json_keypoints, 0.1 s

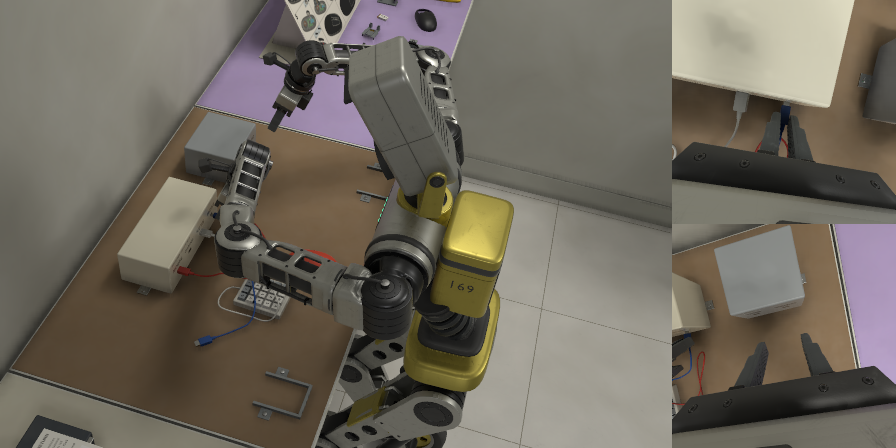R 454 -360 157, 36 0 -93, 0 -100 0, 47. L 494 -116 55, 35 -1 -93, 0 -100 0, 12. Base. Camera -59 1112 1410, 16 -68 -72, -95 -30 7
{"right": {"points": [411.2, -360.7, 269.0, 454.2, -326.9, 157.1, 454.5, -393.7, 157.0]}, "left": {"points": [451.5, -115.2, 166.7, 494.1, -131.6, 54.6, 494.2, -100.0, 54.5]}, "base": [0.0, 0.0, 0.000]}

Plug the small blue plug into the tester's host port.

{"right": {"points": [412.0, -360.8, 268.8, 454.9, -327.0, 156.8, 455.2, -393.8, 156.7]}, "left": {"points": [440.4, -115.3, 165.3, 484.2, -125.9, 53.6, 484.1, -105.9, 53.5]}, "base": [0.3, -0.1, 0.000]}
